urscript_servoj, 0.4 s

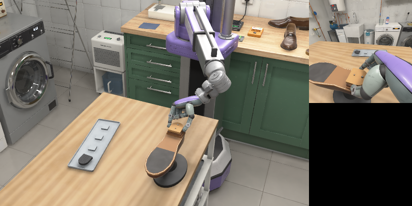R joints -36 89 220 -53 -77 138, 776 332 1036, 67 11 -74, 17 -99 0, 23, tips 15 16 122, 15 76 123, 7 33 70, -8 28 65, -17 31 56. Torso joints 686. Base. Camera 1691 834 1844, -69 -45 -56, -55 84 -1
servoj([-0.6368, 1.5548, 0.220, -0.9294, -1.3494, 2.4172])
rq_move(191)
set_thumb([0.015, 0.016, 0.122])
set_index([0.015, 0.076, 0.123])
set_middle([0.007, 0.033, 0.070])
set_ring([-0.008, 0.028, 0.065])
set_little([-0.017, 0.031, 0.056])
set_torso([0.686])
set_base([0.000, 0.000, 0.0000])

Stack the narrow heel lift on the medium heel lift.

servoj([-0.6229, 1.5806, 0.217, -0.9247, -1.3687, 2.3973])
rq_move(175)
set_thumb([0.015, 0.011, 0.122])
set_index([0.015, 0.082, 0.123])
set_middle([0.007, 0.033, 0.072])
set_ring([-0.008, 0.028, 0.066])
set_little([-0.017, 0.031, 0.057])
